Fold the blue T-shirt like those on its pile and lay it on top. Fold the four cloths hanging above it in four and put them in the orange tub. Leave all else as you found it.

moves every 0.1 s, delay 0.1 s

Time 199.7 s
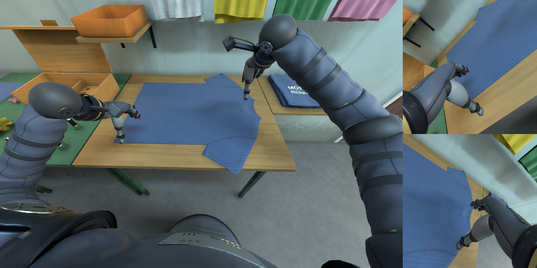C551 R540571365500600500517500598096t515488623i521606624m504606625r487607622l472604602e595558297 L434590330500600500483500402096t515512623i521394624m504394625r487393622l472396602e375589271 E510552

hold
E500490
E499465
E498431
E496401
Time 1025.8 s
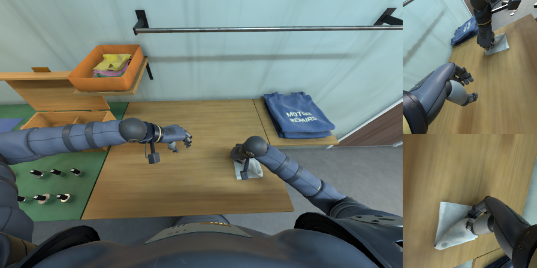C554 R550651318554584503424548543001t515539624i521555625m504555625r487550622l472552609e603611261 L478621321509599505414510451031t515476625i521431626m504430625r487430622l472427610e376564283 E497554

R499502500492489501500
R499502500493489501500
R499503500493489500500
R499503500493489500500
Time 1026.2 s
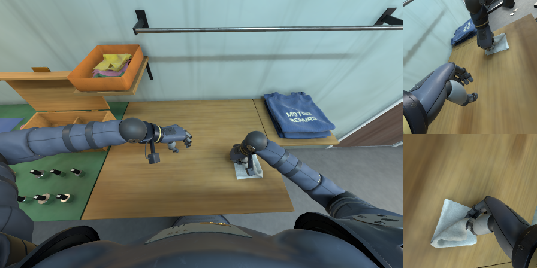C554 R549652318553585503417551524001t516539624i521555625m504555625r487550622l472552609e604610264 L478621321509599505414510451031t515476625i521431626m504430625r487430622l472427610e376564283 E497554

R499503500493489500500t499500500
R499503500493489500500
R498504500493489500500
R498504500494490500500
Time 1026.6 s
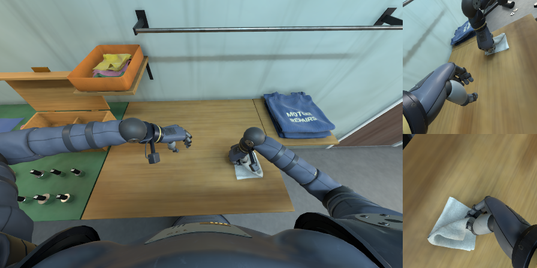C554 R549654317553585502415553506002t515539624i521555625m504555625r487550622l472552609e603609267 L478621321509599505414510451031t515476625i521431626m504430625r487430622l472427610e376564283 E497554

R499504499495492500500
R500503499496494500500
R499502500497495500500
hold
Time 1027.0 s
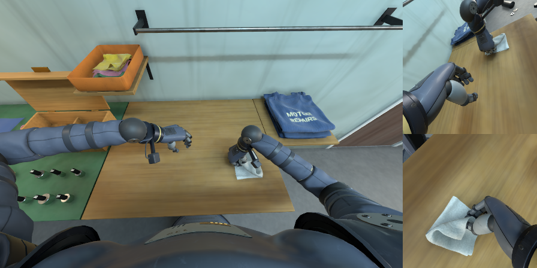C554 R548655317553585502415553492002t515539624i521555625m504555625r487550622l472552609e601609270 L478621321509599505414510451031t515476625i521431626m504430625r487430622l472427610e376564283 E497554

R500500500
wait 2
R500499500
R500498500t500499500i500501500m500501500r500503500l500503500
R499498500t500495500i500505500m500505500r500509500l501506500
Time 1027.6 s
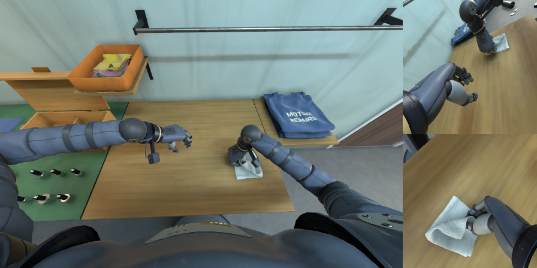C554 R548655317553585502415553491002t515539624i521555625m504555625r487550622l472552609e601609270 L478621321509599505414510451031t515476625i521431626m504430625r487430622l472427610e376564283 E497554

R498498500i500504500l500508500
R496498500t500491500i500509500m500509500r501509500l500509500
R495498500t500496500i500504500m500504500r500506500l500507500
R494498500t500492500i500508500m500508500r500510500l500508500
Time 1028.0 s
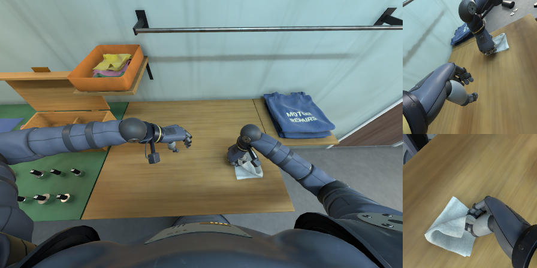C554 R547654317553585502415553491012t515533624i521561625m504560625r488559621l472560609e600609271 L478621321509599505414510451031t515476625i521431626m504430625r487430622l472427610e376564283 E497554

R494497500t500496500i500503500m500503500r500506500l500506500
R493498500t500492500i500507500m500507500r500508500l500509500
R493498500t500497500i500503500m500503500r500503500l500505500
R493498500t500493500i500507500m500507500r500507500l500508500
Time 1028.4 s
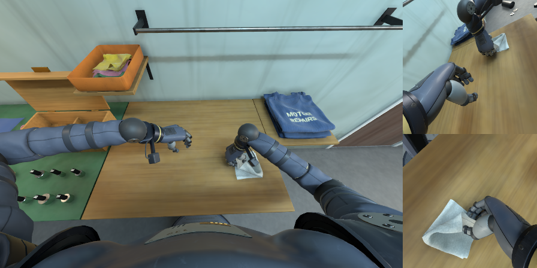C554 R545653317553585503415553491026t515526624i521567625m504567625r488568621l472569609e599610272 L478621321509599505414510451031t515476625i521431626m504430625r487430622l472427610e376564283 E497554

R493497500t500496500i500503500m500504500r500504500l500504500
R494497499t500494500i500506500m500506500r500506500l500506500
R496497499
R498499500
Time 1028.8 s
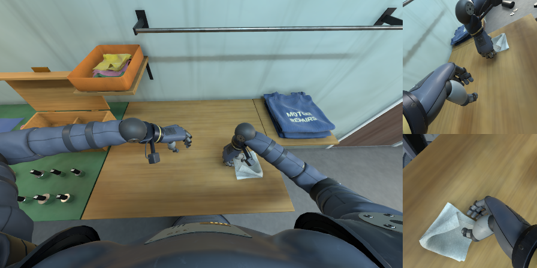C554 R541652317553585502415553491041t515519624i521575625m504575625r488575622l472578610e596611273 L478621321509599505414510451031t515476625i521431626m504430625r487430622l472427610e377564283 E497554

hold
hold
hold
R500499502499501503500
R501499503498503506500
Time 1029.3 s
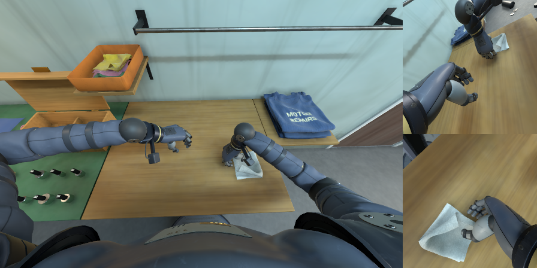C554 R541652317553585502415553491044t515518624i521577625m504576625r488577622l472579609e596611274 L478621321509599505414510451031t515476625i521431626m504430625r487430622l472427610e376564283 E497554

R502499505496504508500
R502500506495505510500
R502500507495505511500
R502500505494505512500
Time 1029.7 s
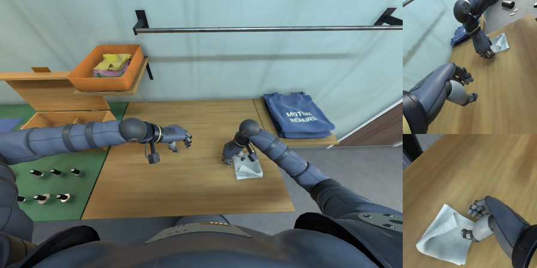C554 R541652319542590495410542494044t515518624i521577625m504576625r488577622l472579609e597611272 L478621321509599505414510451031t515476625i521431626m504430625r487430622l472427610e376564283 E497554

R502500504493504512500
R502501503493502512500
R502502502494501512500
R502502501493501512500
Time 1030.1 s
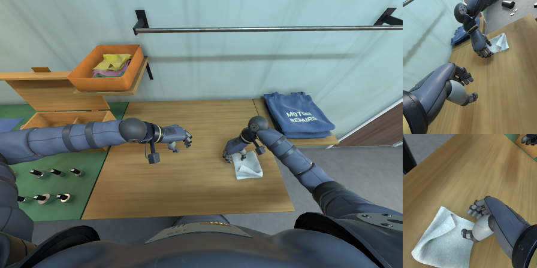C554 R541652321525596484403525496044t515518624i521577625m504576625r488577622l472579609e599611271 L478621321509599505414510451031t515476625i521431626m504430625r487430622l472427610e376564283 E497554

R502503502493501512500
R502503501493501512500
R501504499495501509500
R501505497496500506500
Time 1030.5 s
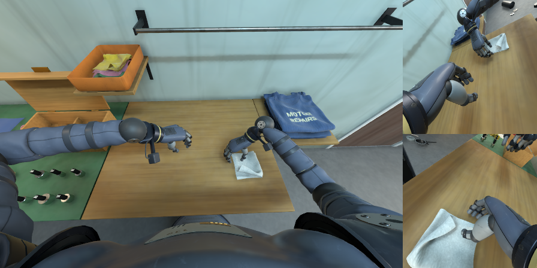C554 R542654321505596473400504496044t515518624i521577625m504576625r488577622l472579609e598612269 L478621321509599505414510451031t515476625i521431626m504430625r487430622l472427610e376564283 E497554

R500504494498500503500
R500502491
R500501489
R500500489
